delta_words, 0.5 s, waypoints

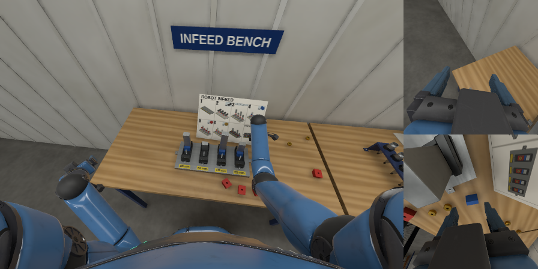R 341 765 480, 26 96 -8, 31 0 95, 63. L -517 586 274, -56 60 57, 68 -5 73, 94. Base. Camera 851, 0 80 61, 100 0 0

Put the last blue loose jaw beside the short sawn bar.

R right 18 down 62 near 1 ccw 1 L near 1 tipaway 0 B500500500
